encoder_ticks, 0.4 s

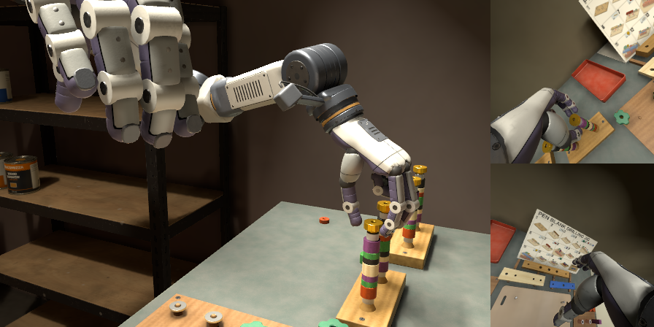R joints 79 6 -67 80 -140 94 -118, 633 53 356, 0 0 -100, 100 0 0, 96, tips 15 -12 123, 21 106 124, 4 106 125, -13 107 122, -28 104 102. L joints 14 45 -2 94 38 -69 15, 564 457 153, 0 0 -100, -99 -16 0, 29, tips 15 -25 124, 24 -69 126, 7 -69 125, -10 -40 65, -21 -40 59. Torso joints 855. Camera 870 -72 387, -70 67 -25, 69 72 0
2947,2111,1291,2960,457,3118,709,96,15,-12,123,21,106,124,4,106,125,-13,107,122,-28,104,102,2205,2565,2022,3119,2477,1262,2215,29,15,-25,124,24,-69,126,7,-69,125,-10,-40,65,-21,-40,59,855

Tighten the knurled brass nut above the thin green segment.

2947,2111,1291,2960,457,3118,709,96,15,-12,123,21,106,124,4,106,125,-13,107,122,-28,104,102,2302,2396,1991,3107,2040,965,2723,29,15,-26,124,24,-69,126,7,-69,125,-10,-40,65,-21,-39,60,855
